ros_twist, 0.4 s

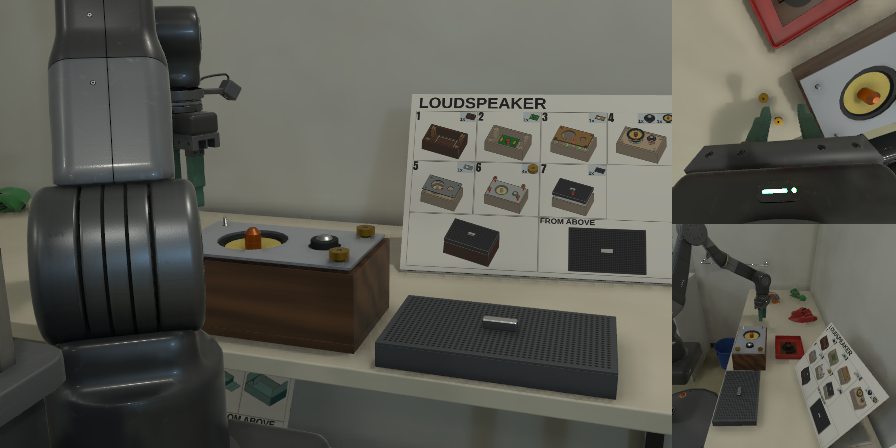R 520 216 146, 0 -1 -100, -38 -92 0, 38. Base. Camera -392 -328 381, 91 32 -26, 32 -95 -1

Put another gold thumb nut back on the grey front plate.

twist: {linear: {x: 0.001, y: 0.104, z: -0.164}, angular: {x: -0.01, y: 0.00, z: 0.67}}
gripper: {position: 0.038}
cmd_vel: {linear: {x: 0.000, y: 0.000}, angular: {z: 0.000}}
